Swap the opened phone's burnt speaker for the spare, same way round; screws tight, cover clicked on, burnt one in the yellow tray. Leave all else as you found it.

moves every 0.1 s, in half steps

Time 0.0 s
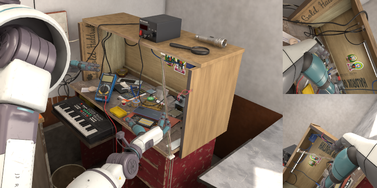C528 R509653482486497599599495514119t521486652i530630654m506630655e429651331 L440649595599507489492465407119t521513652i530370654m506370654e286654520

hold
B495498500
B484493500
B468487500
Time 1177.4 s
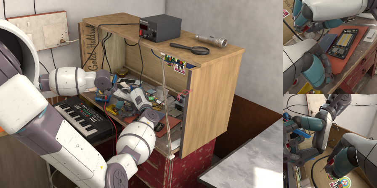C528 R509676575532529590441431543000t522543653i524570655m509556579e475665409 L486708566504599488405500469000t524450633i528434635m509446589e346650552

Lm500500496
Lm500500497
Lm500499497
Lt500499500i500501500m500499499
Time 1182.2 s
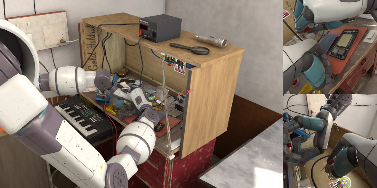C528 R509676575532529590441431543000t521543653i525570655m509556579e475665409 L486707566504599488405500469000t524451633i528433635m509445585e345650552

hold
hold
hold
hold
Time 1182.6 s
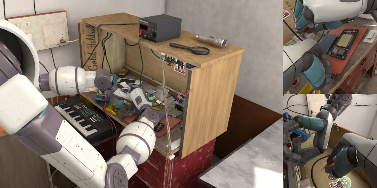C528 R509676575532529590441431543000t521543653i525570655m509556579e475665409 L486707566504599488405500469000t524451633i528433635m509445585e345650552

Rt503509497
hold
hold
hold
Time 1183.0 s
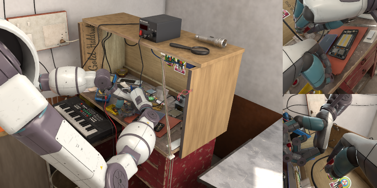C528 R509676575532529590441431543000t522543653i525570655m509556579e475665409 L486707566504599488405500469000t524451633i528433635m509445585e345650552

hold
hold
hold
hold
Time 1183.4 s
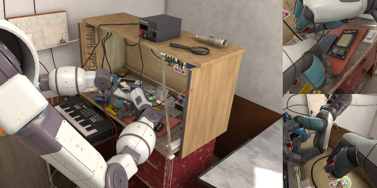C528 R509676575532529590441431543000t522543653i525570655m509556579e475665409 L486707566504599488405500469000t524451633i528433635m509445585e345650552

hold
hold
hold
hold
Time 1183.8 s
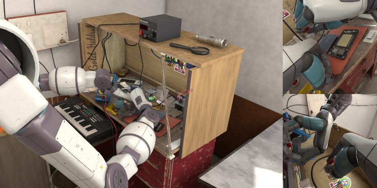C528 R509676575532529590441431543000t522543653i525570655m509556579e475665409 L486707566504599488405500469000t524451633i528433635m509445585e345650552

hold
hold
hold
hold
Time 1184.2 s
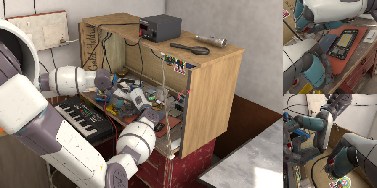C528 R509676575532529590441431543000t522543653i525570655m509556579e475665409 L486707566504599488405500469000t524451633i528433635m509445585e345650552

hold
hold
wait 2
L500498500
hold
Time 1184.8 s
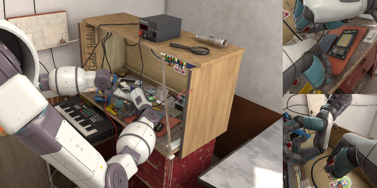C528 R509676575532529590441431543000t522543653i525570655m509556579e475665409 L486706566504599488405500469000t524451633i528433635m509445585e345650552

L500496500
hold
hold
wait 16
L495498510m500500501
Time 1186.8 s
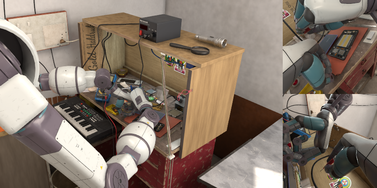C528 R509676575532529590441431543000t522543653i525570655m509556579e475665409 L486706566504599488405500469000t524451633i528433635m509445585e345650552

L490496518t501501500i500499500m500500503
L491496515t500504500i499496500m500500507
Li499495500m500500507
Lm500501504
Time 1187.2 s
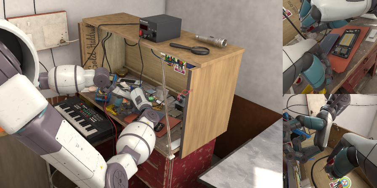C528 R509676575532529590441432543000t522543653i525570655m509556579e475665409 L484706569504599488405500469000t524454633i527430635m509446591e344649553

Lm500500502
L502500499
L504502488
L505504478
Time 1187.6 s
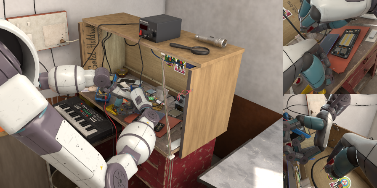C528 R509676575532529590441432543000t522543653i525570655m509556579e475665409 L485706568504599488405500469000t524454633i527428635m509446593e345649553

L504504481
L502500492
hold
hold
